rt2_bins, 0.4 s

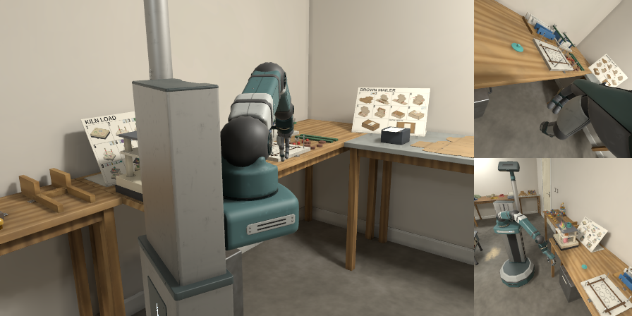R 546 596 902, 0 0 -100, 65 76 0, 29, tips 15 25 124, 22 69 125, 4 69 125. Base. Camera -341 -761 1326, 43 86 -25, 89 -45 -3

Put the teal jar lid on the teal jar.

0 128 128 128 128 128 128 178 128 128 128 128 128 128 128 128 128 224 136 165
